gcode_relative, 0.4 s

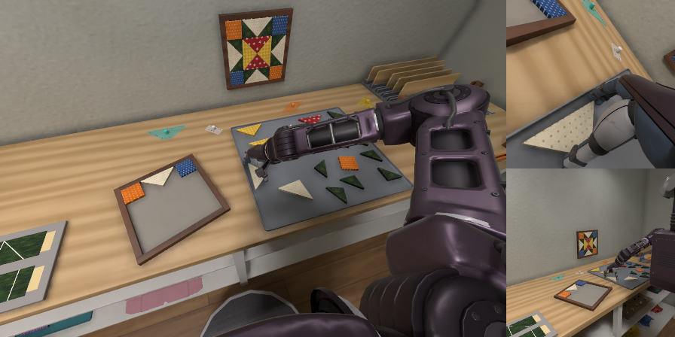R 493 -148 19, 0 -1 -100, 93 38 0, 78, tips 13 -6 105, 20 83 106, 5 85 105, -8 34 55, -18 33 50. Base. Head -17 52. Camera 123 -25 517, 59 -18 -78, -29 -96 0

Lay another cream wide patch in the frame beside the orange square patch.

G91 G1 X-0.4 Y-0.5 Z-1.3 A0.0 B0.0 C0.0 S66.0
M100 (thumb) 0.1 2.2 -0.5
M100 (index) -0.1 -1.8 0.4
M100 (middle) -0.1 -2.9 0.0
